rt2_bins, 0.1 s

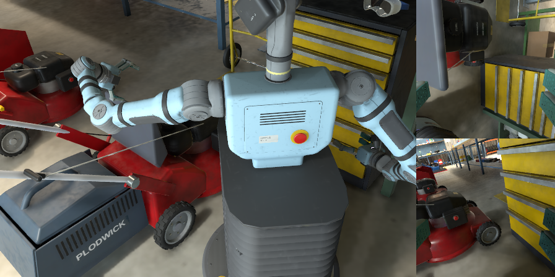R 300 -335 548, 92 38 -12, 35 -91 -21, 120. L 462 478 768, 59 -47 -65, 47 -46 75, 120. Camera -877 181 1550, 78 1 -63, -4 -100 -6

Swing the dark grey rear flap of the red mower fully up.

1 128 128 128 128 128 128 0 128 128 128 128 128 128 0
